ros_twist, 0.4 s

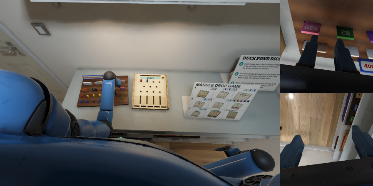R 235 -438 127, 0 0 -100, 82 58 0, 94. L 530 356 95, 31 10 -95, -31 95 0, 34. Base. Camera 94 20 876, 48 15 -87, 30 -95 0

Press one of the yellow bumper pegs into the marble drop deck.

right_twist: {linear: {x: 0.000, y: 0.000, z: 0.000}, angular: {x: 0.00, y: 0.00, z: 0.00}}
right_gripper: {position: 0.094}
left_twist: {linear: {x: -0.129, y: 0.191, z: -0.018}, angular: {x: 0.03, y: -0.08, z: 0.05}}
left_gripper: {position: 0.034}
cmd_vel: {linear: {x: 0.000, y: 0.000}, angular: {z: 0.000}}
